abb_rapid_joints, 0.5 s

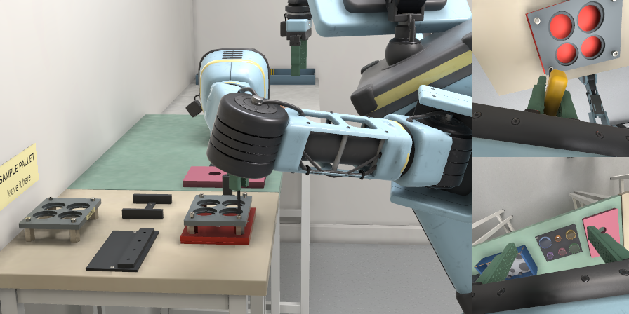R joints 25 120 28 110 126 -99 31, 375 -398 246, 0 0 -100, 0 100 0, 110. L joints 132 42 -84 121 106 -97 -121, 408 155 116, 0 -1 -100, -36 -93 1, 15. Torso joints 382. Base. Camera 128 1398 511, 22 -94 -26, -98 -22 -2
T_ROB_R: MoveAbsJ [25.3,119.7,27.7,110.1,126.3,-99.1,31.4], vmax, fine, tool0;
T_ROB_R: g_MoveTo 110.0;
T_ROB_L: MoveAbsJ [132.1,41.8,-84.4,120.6,106.0,-96.9,-120.6], vmax, fine, tool0;
T_ROB_L: g_MoveTo 15.1;
Set_torso [382.3];
Set_base [0.0,0.0,0.0];

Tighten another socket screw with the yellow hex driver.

T_ROB_R: MoveAbsJ [25.2,119.7,27.7,110.2,126.2,-99.0,31.4], vmax, fine, tool0;
T_ROB_L: MoveAbsJ [137.4,41.9,-90.6,120.7,108.0,-92.8,-54.1], vmax, fine, tool0;
T_ROB_L: g_MoveTo 0.4;
Set_torso [383.4];
Set_base [0.0,-0.1,0.0];
